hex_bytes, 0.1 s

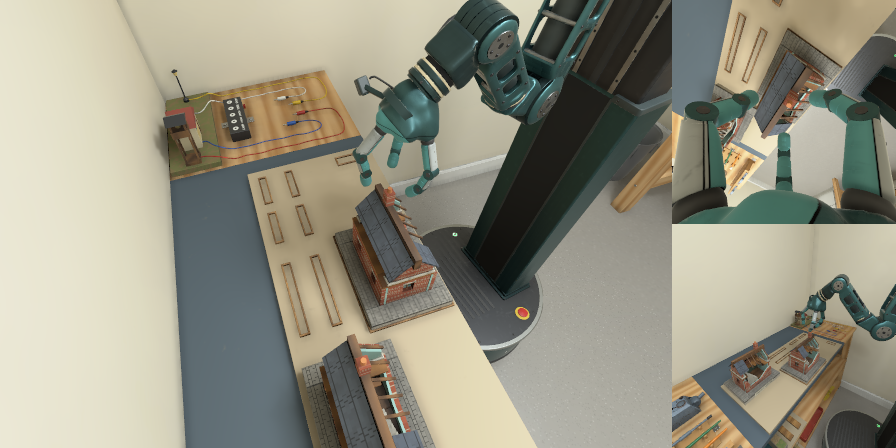R 75 445 437, -17 98 -10, 94 19 30, 68, tips 0 -42 153, 36 21 153, -36 21 153. Base. Camera 705, -3 80 60, 100 4 0

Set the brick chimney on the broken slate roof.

7FA7F17C88607E87FF881800800800800800800800800800800800800
